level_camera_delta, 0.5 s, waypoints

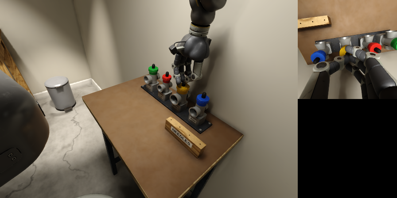R 156 292 519, -3 100 9, -44 -9 89, 0, tips 0 -6 172, 30 2 177, 0 13 179, -30 5 177. Camera 458, 2 61 79, 100 -3 0

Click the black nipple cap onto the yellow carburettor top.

R512480483499500501500t500499503i500501500m500491499r500500500
